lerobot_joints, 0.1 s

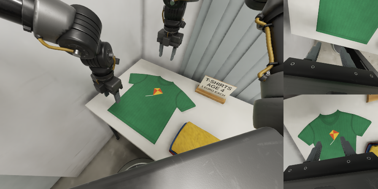R joints 124 23 -129 81 -72 33 11, 601 -285 238, 1 -2 -100, -75 -66 0, 56. L joints 130 0 -124 113 -45 25 -27, 435 33 190, 0 0 -100, -75 -66 0, 56. Torso joints 669. Base. Head -15 52. Camera 123 -19 577, 59 -16 -79, -26 -97 0
{"right_j1.pos": 123.8, "right_j2.pos": 23.5, "right_j3.pos": -128.8, "right_j4.pos": 81.2, "right_j5.pos": -71.7, "right_j6.pos": 32.8, "right_j7.pos": 11.0, "right_grip.pos": 51, "left_j1.pos": 130.2, "left_j2.pos": -0.4, "left_j3.pos": -123.8, "left_j4.pos": 112.8, "left_j5.pos": -44.7, "left_j6.pos": 25.3, "left_j7.pos": -27.3, "left_grip.pos": 51, "t1.pos": 668.7, "forward.pos": 0.0, "left.pos": 0.0, "turn_left.pos": 0.0, "pan.pos": -14.9, "tilt.pos": 52.1}

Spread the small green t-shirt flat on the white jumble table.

{"right_j1.pos": 118.0, "right_j2.pos": 19.9, "right_j3.pos": -129.7, "right_j4.pos": 74.5, "right_j5.pos": -69.0, "right_j6.pos": 30.8, "right_j7.pos": 10.4, "right_grip.pos": 51, "left_j1.pos": 127.7, "left_j2.pos": -0.9, "left_j3.pos": -125.0, "left_j4.pos": 112.5, "left_j5.pos": -44.5, "left_j6.pos": 22.8, "left_j7.pos": -28.3, "left_grip.pos": 51, "t1.pos": 668.6, "forward.pos": 0.0, "left.pos": 0.0, "turn_left.pos": 0.0, "pan.pos": -14.9, "tilt.pos": 52.1}
